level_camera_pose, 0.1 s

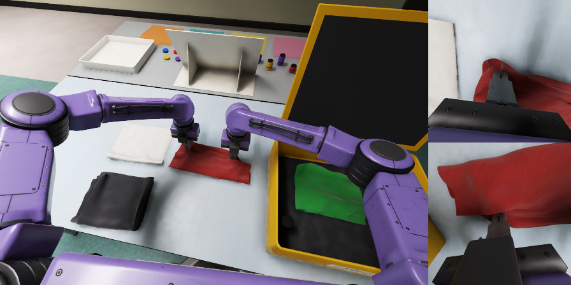R 75 623 387, 1 100 0, -98 1 18, 2. L -104 629 434, 0 100 0, 98 0 -19, 2. Base. Head 6 54. Camera 643, 0 81 58, 100 0 0
R519656347501600500402501518002 L474657358500600500598500481002 B500500500 E500500

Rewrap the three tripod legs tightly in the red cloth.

R519655347500600500402500518004 L474657359500600499598500482001
